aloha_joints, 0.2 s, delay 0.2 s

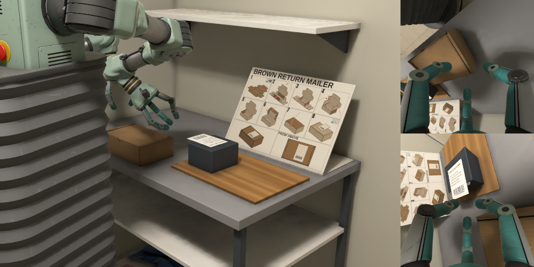R joints 76 1 -112 82 113 -141 34, 503 -100 139, 27 -68 -69, -20 66 -73, 37, tips 0 -26 147, 23 13 146, -23 13 146. L joints 51 22 -41 75 105 -126 -27, 560 157 145, -7 -25 -97, 25 93 -26, 67, tips 0 41 146, 36 -21 146, -35 -20 146. Torso joints 457. Base. Camera -742 -944 592, 82 48 -31, 51 -86 1
[0.893, 0.387, -0.716, 1.309, 1.824, -2.191, -0.473, 0.47, 0.000, 0.041, 0.146, 0.036, -0.021, 0.146, -0.035, -0.020, 0.146, 1.320, 0.010, -1.961, 1.436, 1.974, -2.457, 0.598, 0.26, 0.000, -0.026, 0.147, 0.023, 0.013, 0.146, -0.023, 0.013, 0.146, 0.457, 0.000, 0.000, 0.000]

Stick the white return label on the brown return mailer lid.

[0.893, 0.386, -0.717, 1.309, 1.824, -2.191, -0.473, 0.47, 0.000, 0.042, 0.146, 0.036, -0.021, 0.146, -0.036, -0.021, 0.146, 1.197, -0.029, -2.015, 1.229, 1.786, -2.467, 0.440, 0.26, 0.000, -0.026, 0.147, 0.023, 0.013, 0.146, -0.023, 0.014, 0.146, 0.457, 0.000, 0.000, 0.000]
